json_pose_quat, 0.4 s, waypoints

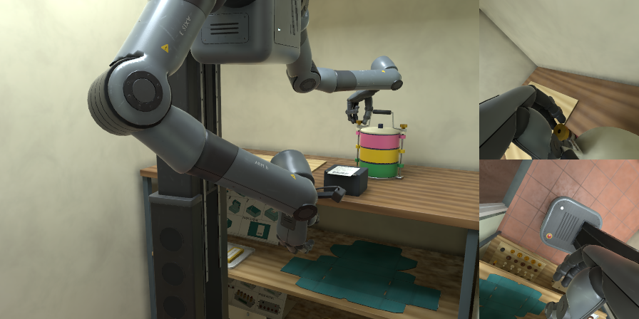R 190 -6 886, 14 92 -36, -29 -31 -91, 35, tips 17 21 124, 26 72 125, 6 73 124, -15 73 121. L 222 768 1050, 0 0 -100, 83 -56 0, 28, tips 17 -24 124, 26 -69 125, 6 -69 124, -13 -40 67. Base. Camera 356 -883 1244, -35 91 -21, 93 36 -1
{"right": {"position": [0.190, -0.006, 0.886], "rotation": [0.567, -0.808, 0.160, 0.025], "gripper": 0.035, "thumb": [0.017, 0.021, 0.124], "index": [0.026, 0.072, 0.125], "middle": [0.006, 0.073, 0.124], "ring": [-0.015, 0.073, 0.121]}, "left": {"position": [0.222, 0.768, 1.050], "rotation": [0.001, 0.882, 0.471, -0.003], "gripper": 0.028, "thumb": [0.017, -0.024, 0.124], "index": [0.026, -0.069, 0.125], "middle": [0.006, -0.069, 0.124], "ring": [-0.013, -0.040, 0.067]}, "base": [0.000, 0.000, 0.000]}

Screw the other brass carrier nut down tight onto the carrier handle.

{"left": {"position": [0.221, 0.767, 1.050], "rotation": [0.003, 0.886, 0.463, -0.006], "gripper": 0.016, "thumb": [0.017, -0.030, 0.124], "index": [0.025, -0.063, 0.125], "middle": [0.006, -0.063, 0.125], "ring": [-0.013, -0.040, 0.066]}}
